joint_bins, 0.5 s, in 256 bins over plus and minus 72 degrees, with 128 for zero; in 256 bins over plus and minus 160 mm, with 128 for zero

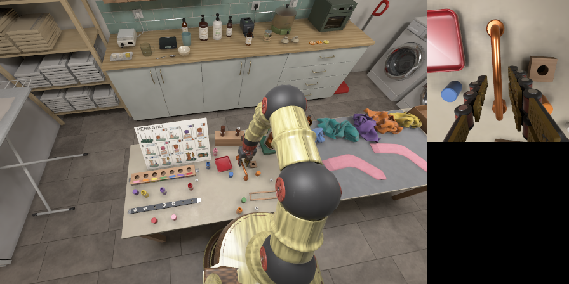R joints 2 32 47 86 1 16 164, 532 -15 874, 0 0 -100, 23 -97 -1, 31. Torso joints 417. Base. Camera 49 189 1894, 53 -2 -85, -3 -100 0

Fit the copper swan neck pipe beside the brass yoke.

128 130 128 127 128 127 128 60 128 128 128 128
